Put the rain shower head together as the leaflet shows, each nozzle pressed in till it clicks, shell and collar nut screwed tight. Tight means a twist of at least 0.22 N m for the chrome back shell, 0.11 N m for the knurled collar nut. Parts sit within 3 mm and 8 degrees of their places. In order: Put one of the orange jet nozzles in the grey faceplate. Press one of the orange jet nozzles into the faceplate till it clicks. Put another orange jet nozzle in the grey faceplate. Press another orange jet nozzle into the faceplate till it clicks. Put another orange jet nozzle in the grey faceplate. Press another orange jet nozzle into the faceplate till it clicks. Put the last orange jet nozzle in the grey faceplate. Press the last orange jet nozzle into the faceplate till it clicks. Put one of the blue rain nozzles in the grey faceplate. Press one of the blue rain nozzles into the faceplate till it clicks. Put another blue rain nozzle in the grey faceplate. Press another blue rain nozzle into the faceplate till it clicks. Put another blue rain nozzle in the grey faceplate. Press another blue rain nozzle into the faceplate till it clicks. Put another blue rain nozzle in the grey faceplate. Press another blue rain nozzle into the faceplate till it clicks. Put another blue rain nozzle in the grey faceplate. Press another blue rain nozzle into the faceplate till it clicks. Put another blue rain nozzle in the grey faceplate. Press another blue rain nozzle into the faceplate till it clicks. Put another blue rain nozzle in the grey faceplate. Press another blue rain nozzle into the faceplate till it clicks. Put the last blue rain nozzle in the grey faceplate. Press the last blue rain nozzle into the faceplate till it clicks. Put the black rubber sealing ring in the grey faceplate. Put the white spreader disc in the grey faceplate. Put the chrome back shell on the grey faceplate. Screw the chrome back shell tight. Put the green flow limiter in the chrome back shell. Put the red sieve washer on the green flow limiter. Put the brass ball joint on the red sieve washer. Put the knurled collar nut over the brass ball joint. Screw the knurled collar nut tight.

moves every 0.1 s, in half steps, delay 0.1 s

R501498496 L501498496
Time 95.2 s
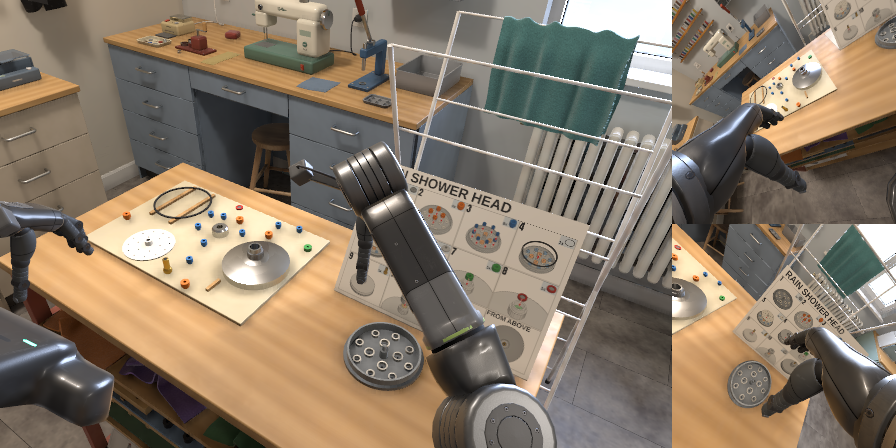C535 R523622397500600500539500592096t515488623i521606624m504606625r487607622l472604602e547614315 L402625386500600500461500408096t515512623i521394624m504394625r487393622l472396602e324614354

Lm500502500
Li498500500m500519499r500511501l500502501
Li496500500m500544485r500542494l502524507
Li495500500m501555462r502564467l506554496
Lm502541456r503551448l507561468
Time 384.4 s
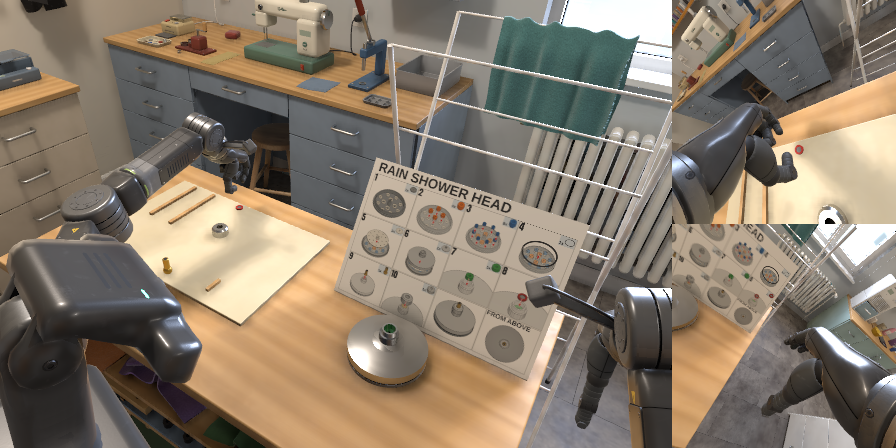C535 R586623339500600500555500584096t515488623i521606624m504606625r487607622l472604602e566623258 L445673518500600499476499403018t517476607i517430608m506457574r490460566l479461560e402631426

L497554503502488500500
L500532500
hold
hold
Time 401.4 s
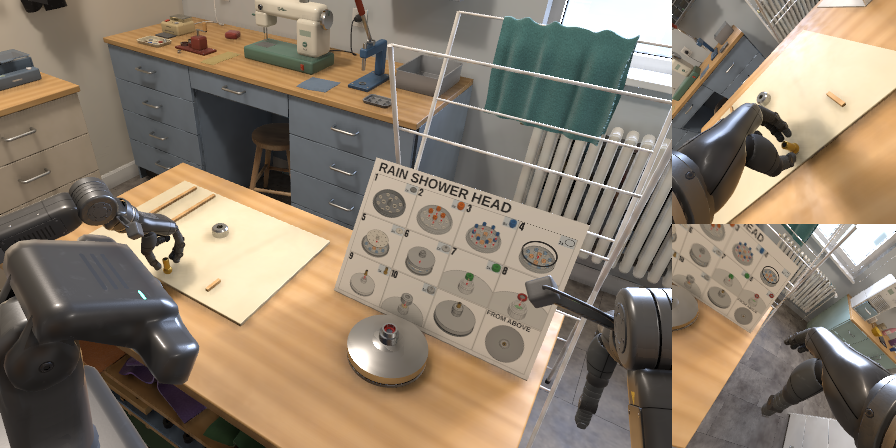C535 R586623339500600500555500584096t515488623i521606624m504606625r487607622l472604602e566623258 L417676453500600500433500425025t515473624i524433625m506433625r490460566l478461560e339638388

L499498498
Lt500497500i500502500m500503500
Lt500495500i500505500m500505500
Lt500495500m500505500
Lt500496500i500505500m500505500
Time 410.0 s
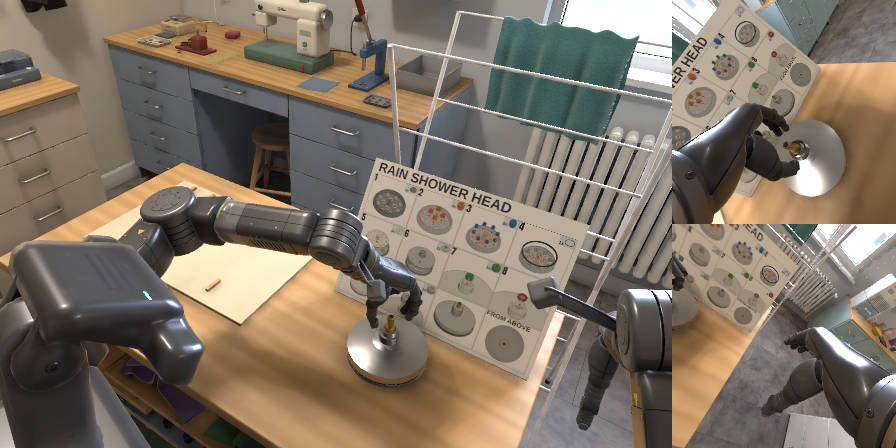C535 R586623339500600500555500584096t515488623i521606624m504606625r487607622l472604602e566623258 L534658400500600500408500460050t515485625i524421626m506421626r490460566l478461560e438624420

L474452522500494500500
L449460545500490500500
L423474569500488500500e427494521
L407486584500486500500e403500523
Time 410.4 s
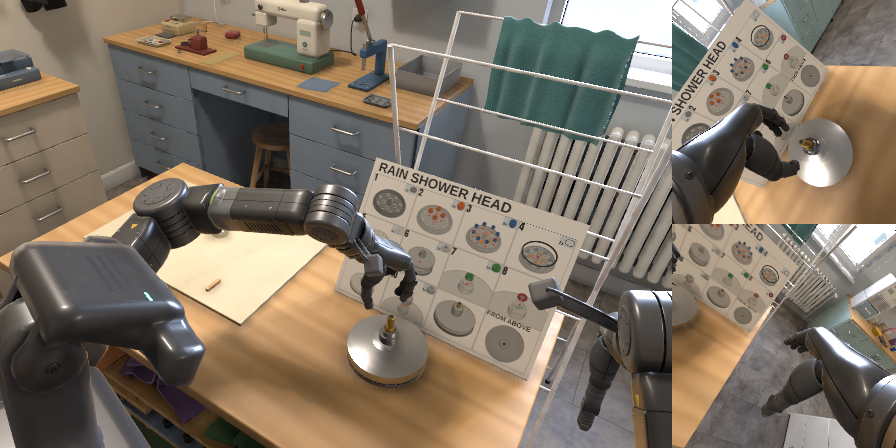C535 R587623339500600500555500584096t515488623i521606624m504606625r487607622l472604602e566623258 L525650409500600500411500455050t515485625i524421626m506421626r490460566l478461560e430621423

L401496591500486500500e398510520
L400498592500488500500e400518514
L400498592500488500500e403518507
L398498592500488500500e403516500
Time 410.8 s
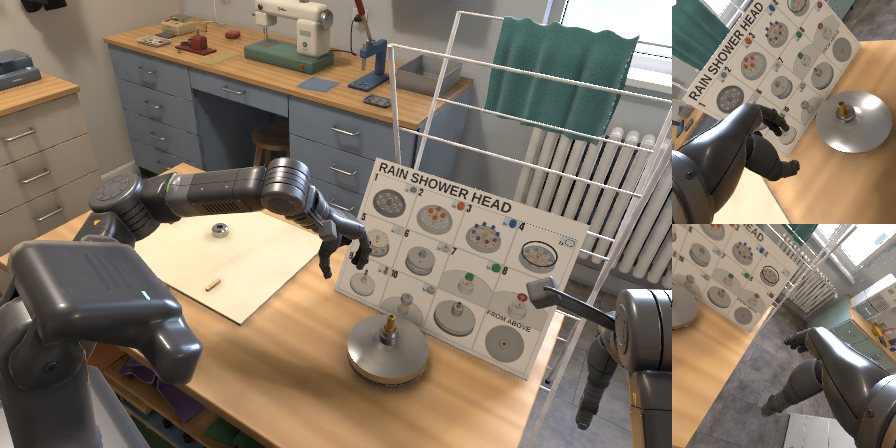C535 R586623339500600500555500584096t515488623i521606624m504606625r487607622l472604602e566623258 L507649426501600500415500448050t515485625i524421626m506421626r490460566l478461560e408624426

L399498590500488500500e413514494
L401498591501488502500e420514490
L400498592501488502500e425514487
L401498591500488500500e436514486
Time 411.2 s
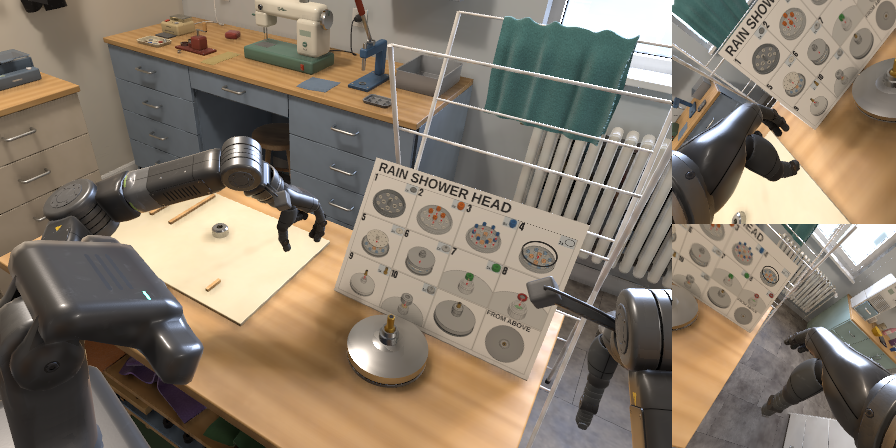C535 R586623339500600500555500584096t515488623i521606624m504606625r487607622l472604602e566623258 L484649448500600500420500440050t515485625i524421626m506421626r490460566l478461560e390627424

L401498591500488500500e438510482
L400494592500488500500
L401498589500488500500
L401502589500486500500
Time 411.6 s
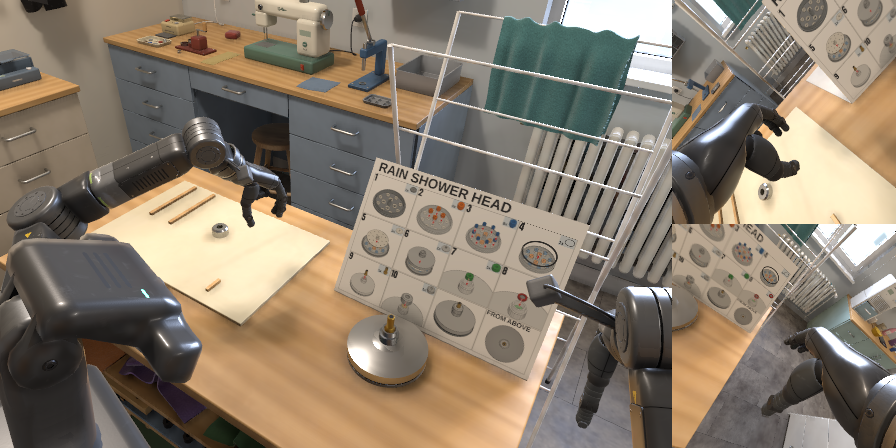C535 R586623339500600500555500584096t515488623i521606624m504606625r487607622l472604602e566623258 L466649465501600500425500434050t515485625i524421626m506421626r490460566l478461560e379629420

L401506591502486500500
L406516588502488500500
L422544571501488502500
L439574555501486502500
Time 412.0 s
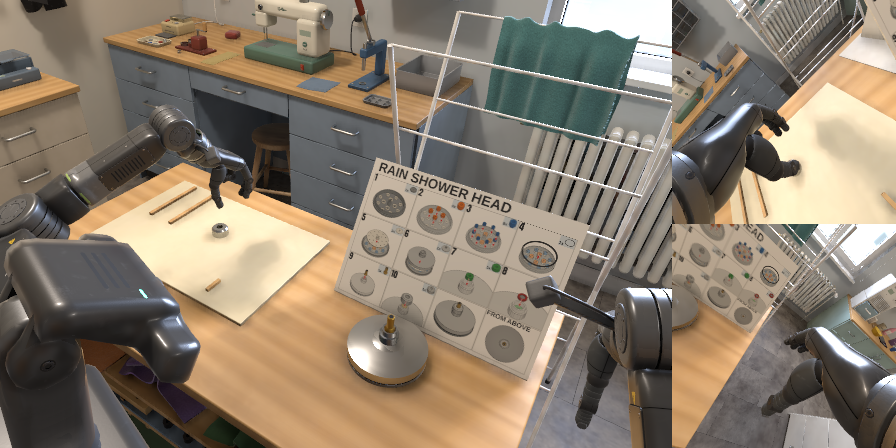C535 R586623339500600500555500584096t515488623i521606624m504606625r487607622l472604602e566623258 L446652484501600500431500427050t515485625i524421626m506421626r490460566l478461560e373632418

L463586532502486500500
L480580515500488500500
L493562502500492500500
L499544498
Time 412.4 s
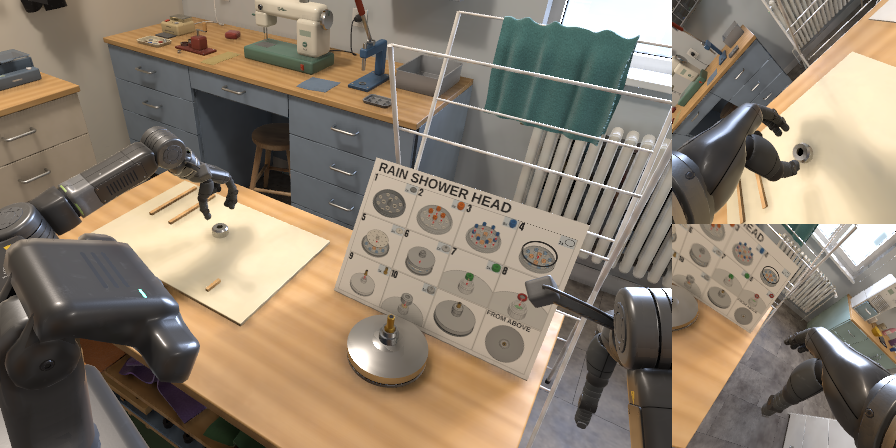C535 R586623339500600500555500584096t515488623i521606624m504606625r487607622l472604602e566623258 L439671490500600499439499421050t515485625i524421626m506421626r490460566l478461560e370635417

L501522496502498499500
hold
hold
hold
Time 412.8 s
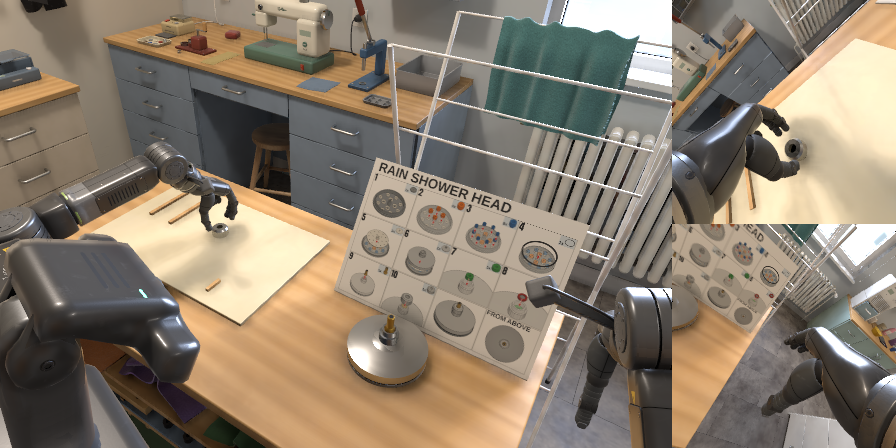C535 R586623339500600500555500584096t515488623i521606624m504606625r487607622l472604602e566623258 L439674490500600500439500421050t515485625i524421626m506421626r490460566l478461560e369636416

hold
hold
L503496497
L503496495
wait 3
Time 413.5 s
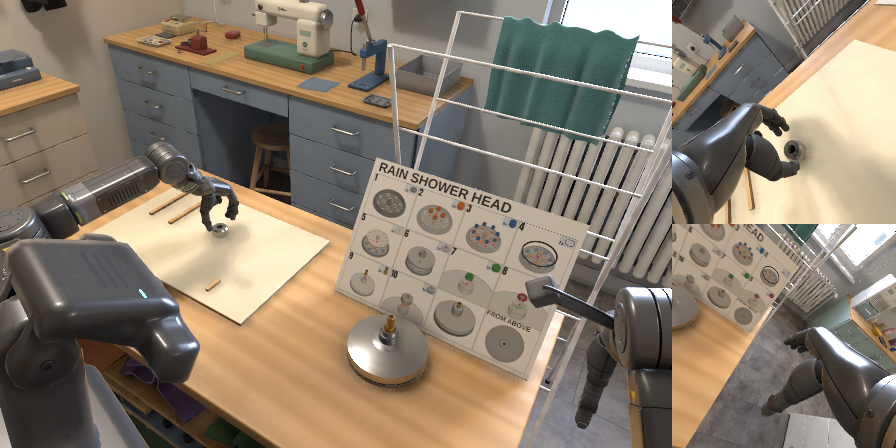C535 R586623339500600500555500584096t515488623i521606624m504606625r487607622l472604602e566623258 L439674490500600500439500421050t515485625i524421626m506421626r490460566l478461560e369636416

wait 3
L499514498500500502500
L497530497
L497532497
L497518497500498500500
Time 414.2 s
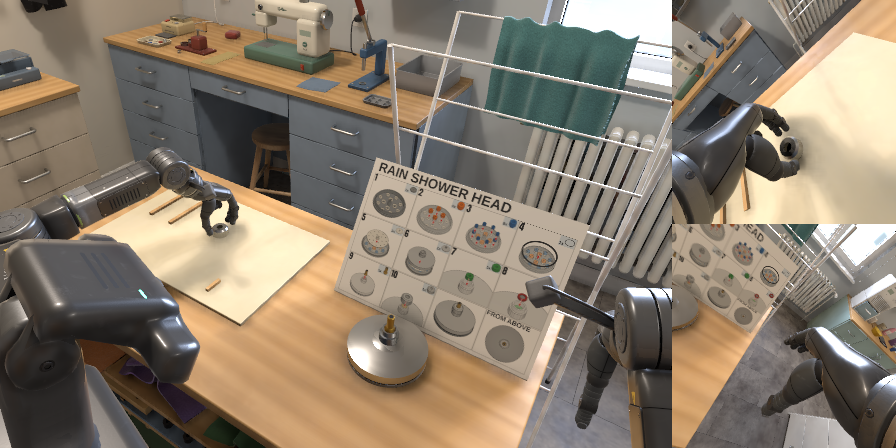C535 R586623339500600500555500584096t515488623i521606624m504606625r487607622l472604602e566623258 L439679490499600500439500421050t515485625i524421626m506421626r490460566l478461560e369637416

L499506498
hold
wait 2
Lt500495500i500505500m501505500
hold
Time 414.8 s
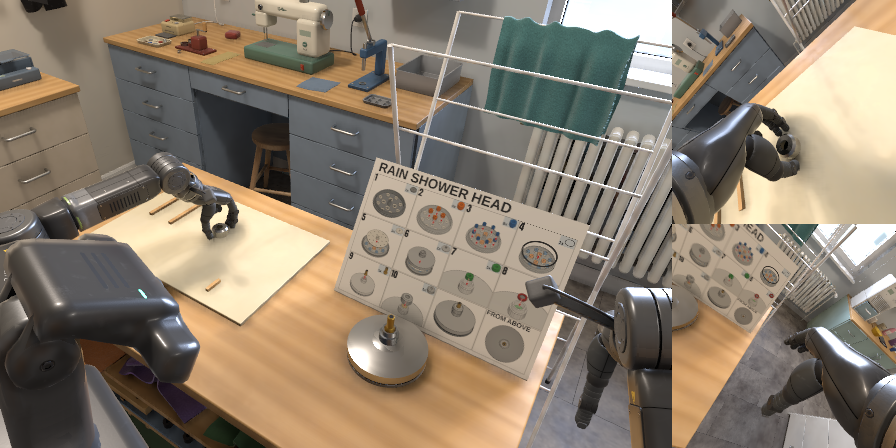C535 R586623339500600500555500584096t515488623i521606624m504606625r487607622l472604602e566623258 L439680490500600500440499420048t515485625i524422626m506422626r490460566l478461560e369637416

Lt500495500i500505500m500506500
Lt500495500i500506500m500506500
Lt500495500i500506500m500506500
Lt500495500i500506500m500506500
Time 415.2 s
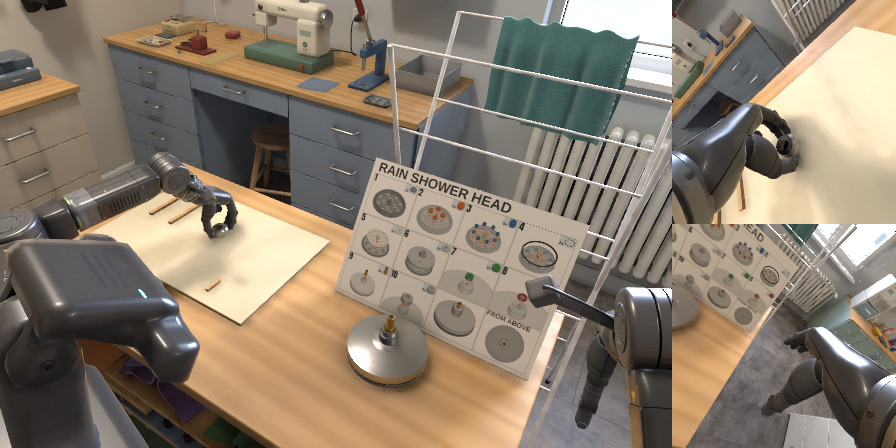C535 R586623339500600500555500584096t515488623i521606624m504606625r487607622l472604602e566623258 L439680490500600500440499420035t515479625i524429626m506429626r490460566l478461560e369637416

Lt500498499i500501499m500501499
Lt500494498i500503499m500503498r500500499l501500499
Lt500489498i499504499m500504498r500500497l501499498
Lt501487497i499506499m500506498l501499497
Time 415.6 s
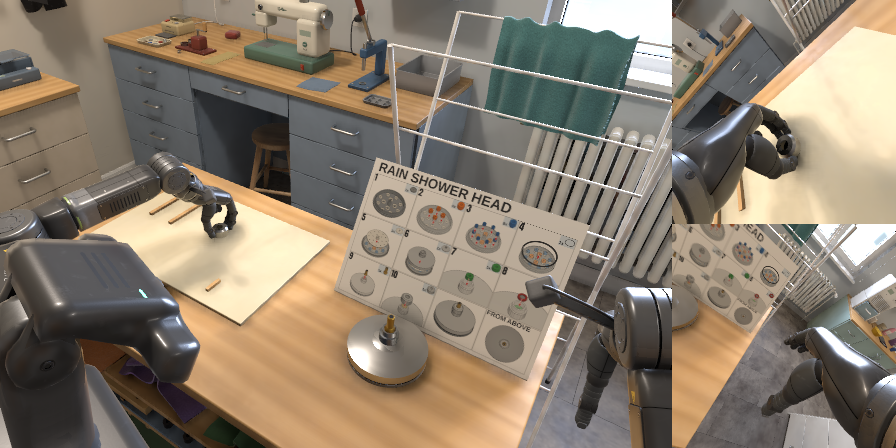C535 R586623339500600500555500584096t515488623i521606624m504606625r487607622l472604602e566623258 L439680490500600500440499420033t515478624i524430625m507430625r490460564l479461558e369637416

L500486498r500500497
L499466498500498500500t501488498r500500497l501500498
L501442496500494500500r500500497l500500498e503484503
L503422495500490500500r500500497l500500498
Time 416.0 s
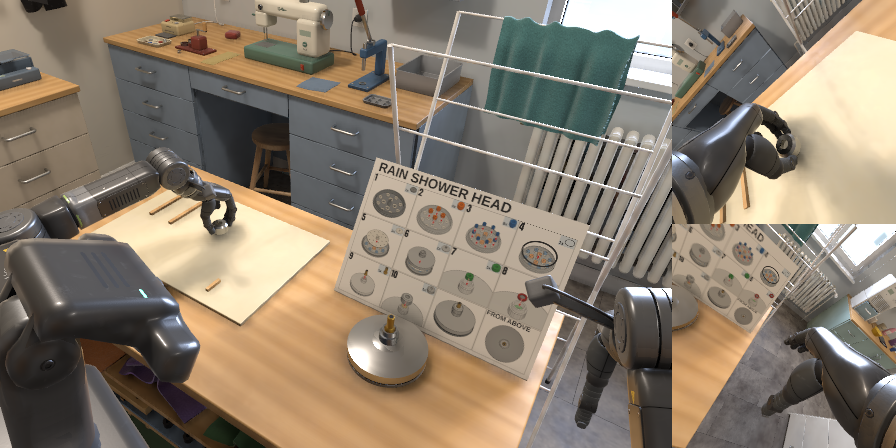C535 R586623339500600500555500584096t515488623i521606624m504606625r487607622l472604602e566623258 L439675490500600499442499419033t515477624i523430625m507430625r490460561l479460556e369635416

L512404486500488500500
L522390477500486500500r500499497l500499498
L541396459500486500500
L565418438500486500500
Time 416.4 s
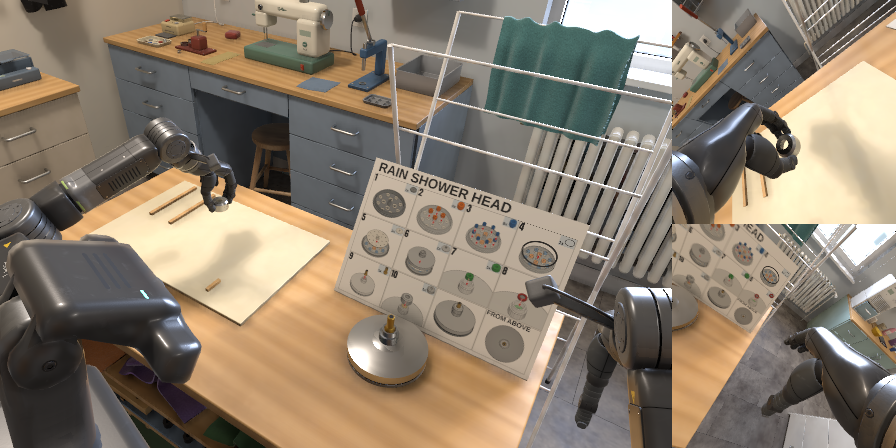C535 R586623339500600500555500584096t515488623i521606624m504606625r487607622l472604602e566623258 L443654485500600499450500414033t515477624i523430625m507430625r490459558l478459553e373631418

L584450422500488502500r500499498l500499498
L592476412500488502500e543482517
L595492409500486500500e546480516
L595496410500486500500r499499499e559486519
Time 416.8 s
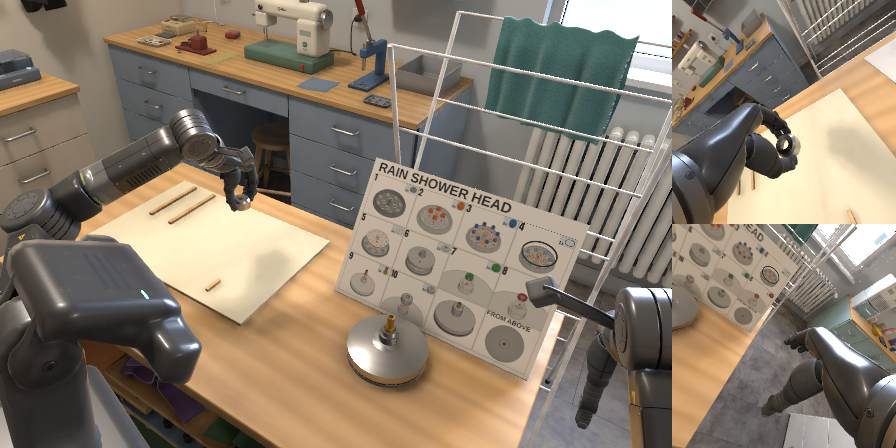C535 R586623339500600500555500584096t515488623i521606624m504606625r487607622l472604602e566623258 L462648468500600500458500409033t515477624i523430625m507430625r490459556l478459551e382628421

L595498410500486500500e571488520
L595498410500486500500e580486518
L595494409500486500500e589480514
L593498408500486500500e601476509
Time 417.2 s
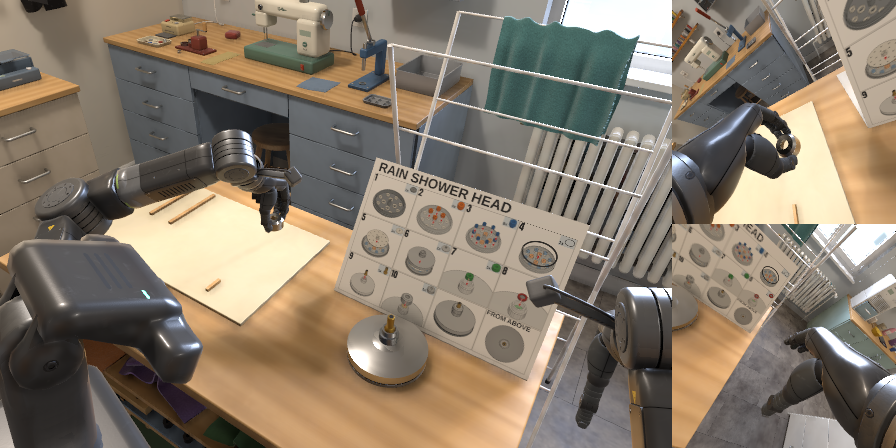C535 R586623339500600500555500584096t515488623i521606624m504606625r487607622l472604602e566623258 L481648450500600500468500405033t515477624i523430625m507430625r490458556l478458551e398624425

L595498409500486500500
L595498410498488500500
L595498410498488500500e615476486
L593498410498486500500e608448472
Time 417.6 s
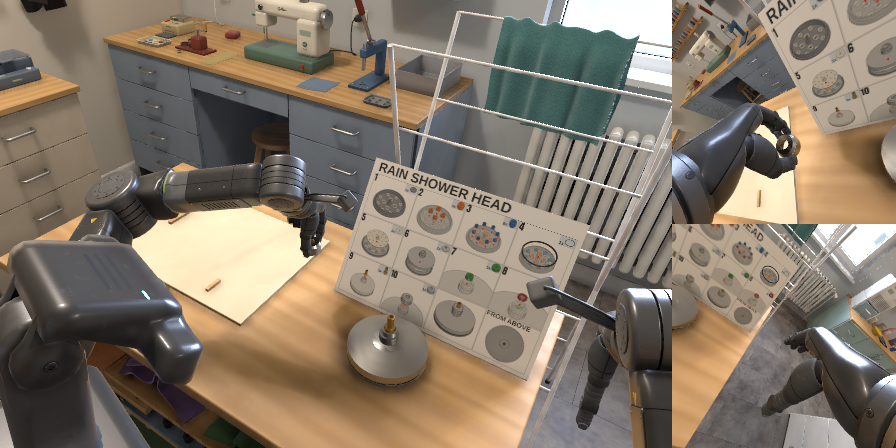C535 R586623339500600500555500584096t515488623i521606624m504606625r487607622l472604602e566623258 L504648429500600499478499402033t515477624i523430625m507430625r490458556l478458551e421620424

L593496410500486500500e606426457
Re500498500 L592496412500486500500e607434444
L587496415500488500500e607446436
L582504420500486500500e601466435
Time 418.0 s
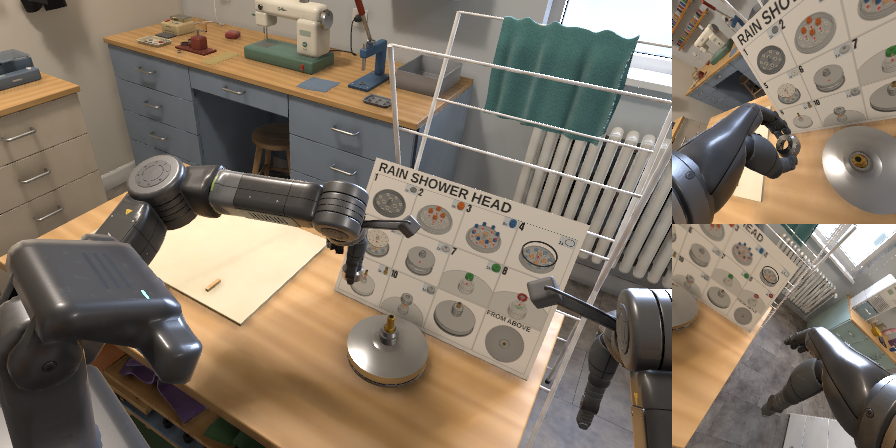C535 R586624339500600500555501584096t515488623i521606624m504606625r487607622l472604602e566623257 L523649411499600499488499401033t515477624i523430625m507430625r490458556l478458551e443607413

L570504433500486498500e582470436
L555516446500486498500e569488445
L534520465500490498500e551502463
L517524482500494500500e532512481
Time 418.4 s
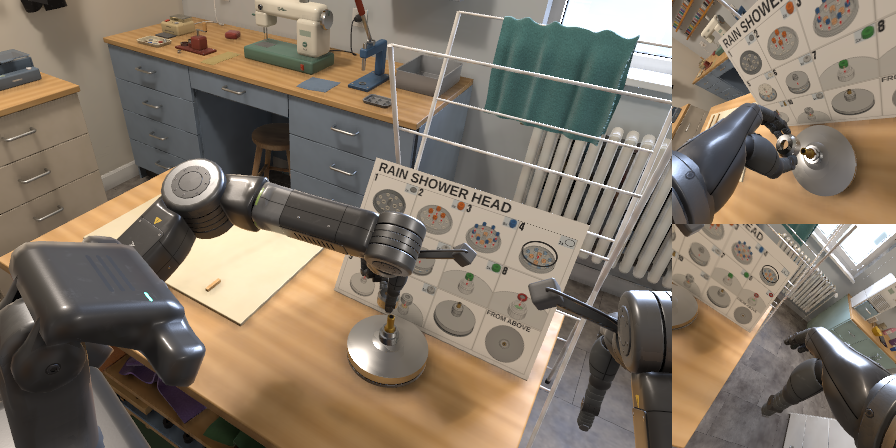C535 R587623339500600500555500584096t515488623i521606624m504606625r487607622l472604602e566623257 L534651401499600500497500400033t515477624i523430625m507430625r490458556l478458551e458603402

L503520495e514512495
L498510500499498498500
L496500501
hold
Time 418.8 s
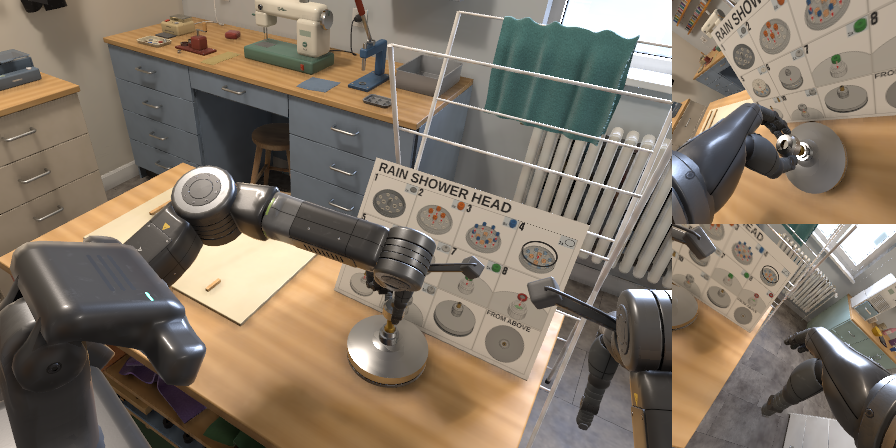C535 R586623339500600500555500584096t515488623i521606624m504606625r487607622l472604602e566623257 L535655400500600499498499400033t515477624i523430625m507430625r490458556l478458551e459605402

hold
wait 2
L493498502
hold
hold
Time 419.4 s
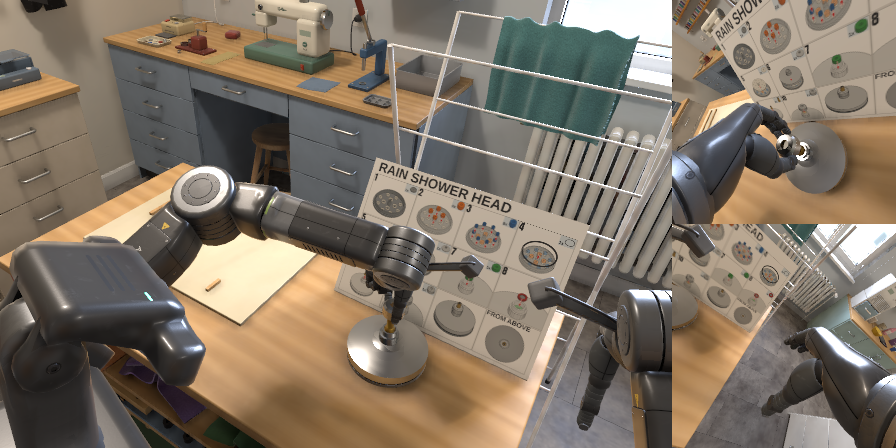C535 R587623339500600500555500584096t515488623i521606624m504606625r487607622l472604602e566623257 L534655401500600499498499400033t515477624i523430625m507430625r490458556l478458551e458605402

hold
hold
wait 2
L496510501502500500500
L496522501
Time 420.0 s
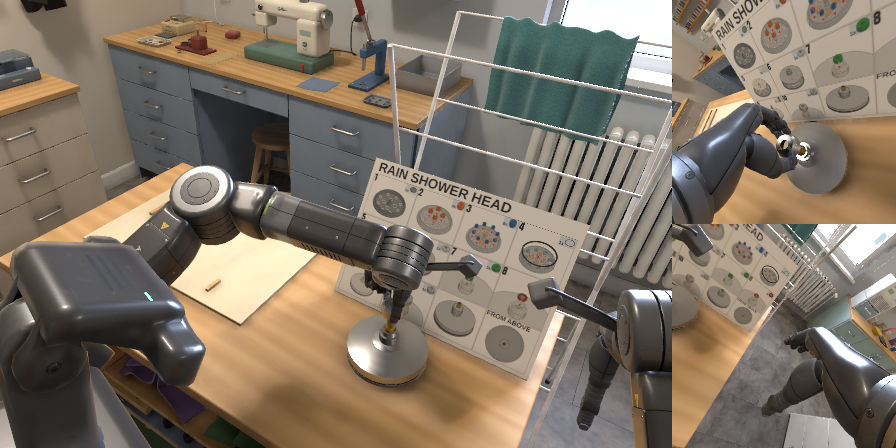C535 R586623339500600500555500584096t515488623i521606624m504606625r487607622l472604602e566623257 L534655401500600500498500400033t515477624i523430625m507430625r490458556l478458551e459605402

L496528499
L496524501500500498500
L498518501
L498514500
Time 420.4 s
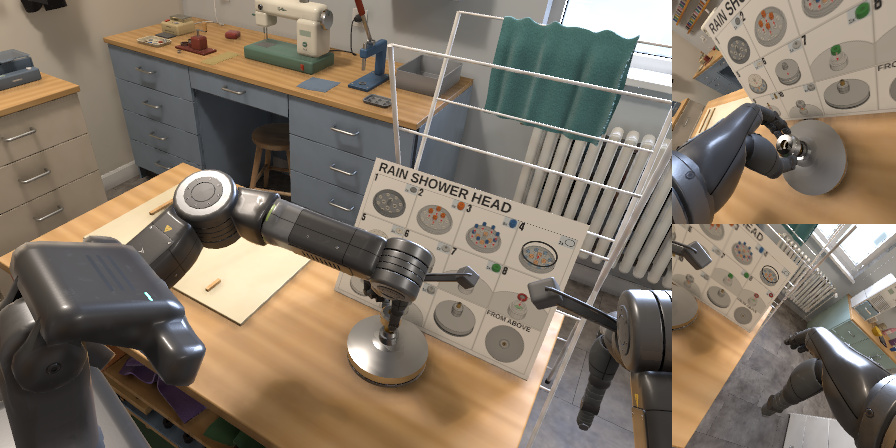C535 R587623339500600500555500584096t515488623i521606624m504606625r487607622l472604602e566623257 L534660401500600500498500400033t515477624i523430625m507430625r490458556l478458551e459608403

L498516500
L496516499
L496514501
L498510501
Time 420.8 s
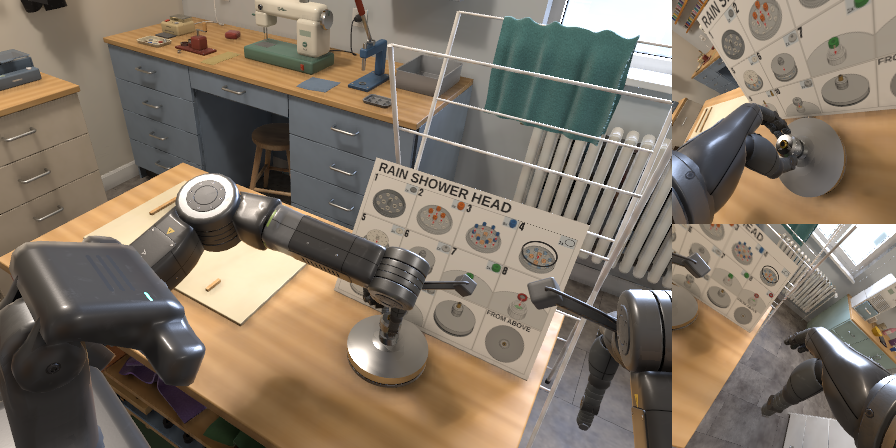C535 R586623339500600500555500584096t515488623i521606624m504606625r487607622l472604602e566623257 L534664401500600500498500400033t515477624i523430625m507430625r490458556l478458551e459610404

L498506501
L496504499
L496502499
hold
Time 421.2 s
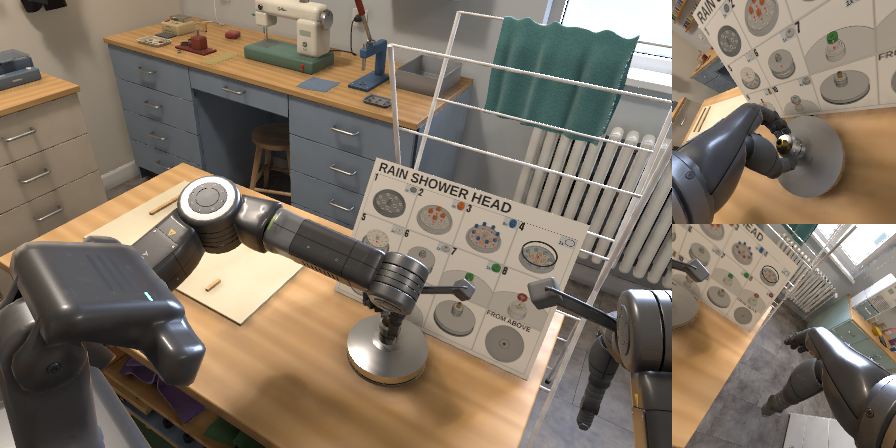C535 R586623339500600500555500584096t515488623i521606624m504606625r487607622l472604602e566623257 L534666401500600500498500400033t515477624i523430625m507430625r490458556l478458551e459610404

hold
L496500499500508500500t502485496i499508498m499507498r500499500
L496500499500516500500t502484496e493494504
L496502499500526500500i499509498
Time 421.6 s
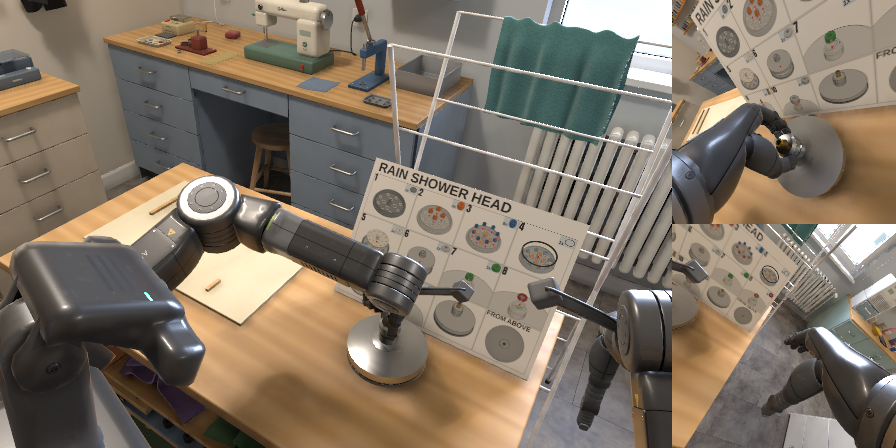C535 R586623339500600500555500584096t515488623i521606624m504606625r487607622l472604602e566623257 L534666401500600500491500400032t517477624i523430625m506430625r490457556l478458551e458610405

L498502500500540500500
L498504501500568500500
L498504501500596500500e430514550
L496502499500612500500
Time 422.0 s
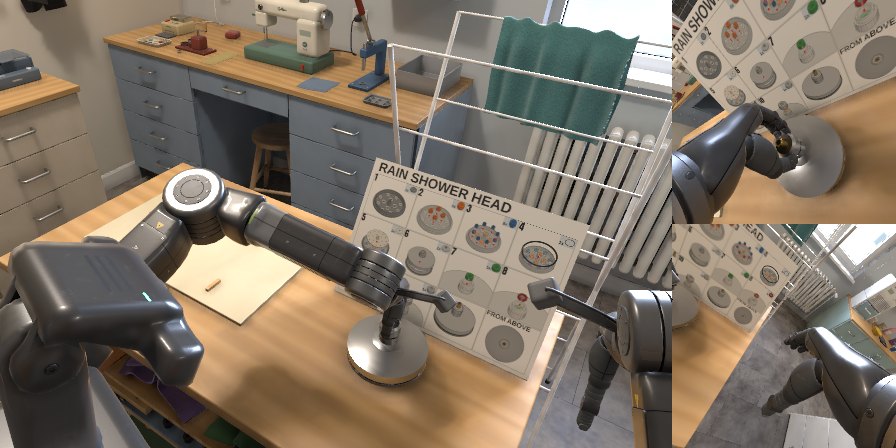C535 R586623339500600500555500584096t515488623i521606624m504606625r487607622l472604602e566623257 L534666401500600501449501414032t516477624i523430625m506431625r490457556l478458551e448611412

L496502499500614500500t500485497e422526546
L496504499500606500500
L496502499500600500500
L496502499498596500500
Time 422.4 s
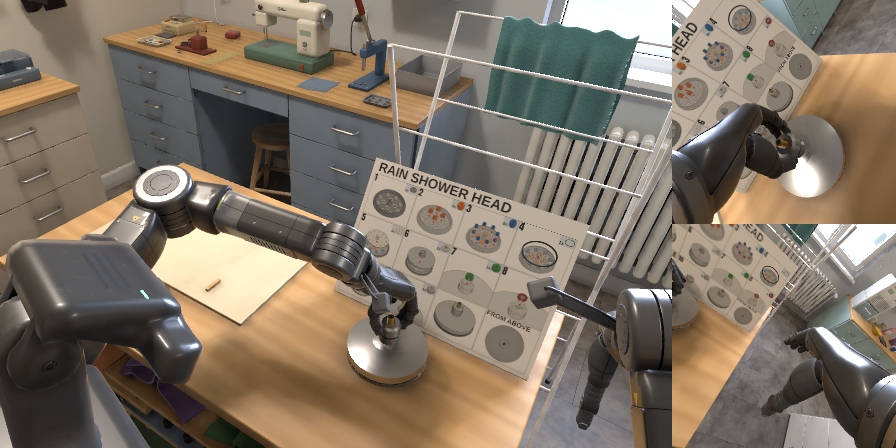C535 R586623339500600500555500584096t515488623i521606624m504606625r487607622l472604602e566622257 L534666401500600501404500472032t516477624i523430625m506431625r490457556l478458551e435616420

L498502500498592500500
L498502500499588498500
L498502500500592498500e527572501
L498502500500596500500e548584489
